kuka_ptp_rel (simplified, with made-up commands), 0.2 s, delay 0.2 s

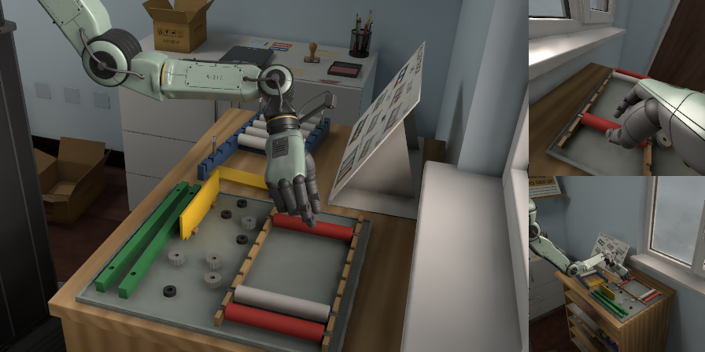R joints -23 28 63 -41 -76 110, 748 135 57, 41 12 -91, 27 -96 0, 15, tips 20 32 149, 20 80 150, 8 52 89, -14 49 79. Torso joints 758. Base. Camera 1153 -718 668, -45 74 -49, 84 54 4

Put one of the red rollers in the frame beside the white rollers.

PTP_REL {A1 0.00, A2 0.32, A3 -2.20, A4 -0.34, A5 1.37, A6 1.40}
GRIP(15.1)
